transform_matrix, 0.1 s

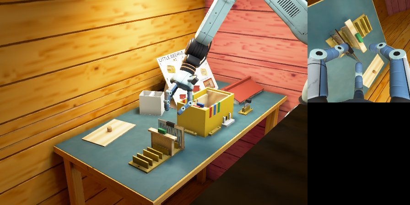R 498 143 168, 20 59 -78, 94 13 33, 51, tips 0 -33 147, 29 17 147, -29 17 147. Base. Camera 98 1192 663, 38 -84 -39, -92 -40 -3
matrix: -0.292 0.936 0.195 0.498 0.799 0.126 0.588 0.143 0.526 0.328 -0.785 0.168; gripper: 0.051; thumb: 0.000 -0.033 0.147; index: 0.029 0.017 0.147; middle: -0.029 0.017 0.147
base: 0.000 0.000 0.000

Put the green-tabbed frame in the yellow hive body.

matrix: -0.284 0.938 0.198 0.510 0.799 0.117 0.590 0.189 0.531 0.325 -0.782 0.156; thumb: 0.000 -0.034 0.147; middle: -0.028 0.017 0.147
